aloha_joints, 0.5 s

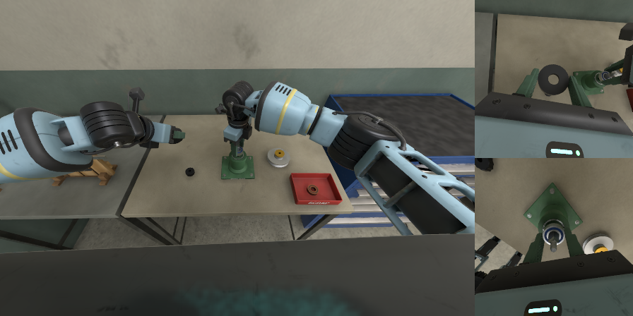R joints 93 8 -82 68 -102 92 0, 539 -21 122, 0 1 -100, 86 -51 0, 40. L joints 89 55 -76 124 -132 68 56, 524 192 219, 68 -21 -70, -30 -96 0, 57. Torso joints 490. Base. Head -2 50. Camera 127 -3 559, 64 -3 -77, -4 -100 0
[1.555, 0.957, -1.321, 2.159, -2.312, 1.182, 0.972, 0.52, 1.631, 0.145, -1.428, 1.195, -1.784, 1.603, -0.004, 0.37, 0.490, 0.000, 0.000, 0.000, -0.039, 0.872]

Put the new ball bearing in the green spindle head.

[1.555, 0.956, -1.321, 2.158, -2.311, 1.181, 0.971, 0.44, 1.577, 0.137, -1.370, 1.181, -1.849, 1.625, 1.129, 0.26, 0.490, 0.000, 0.000, 0.000, -0.038, 0.872]
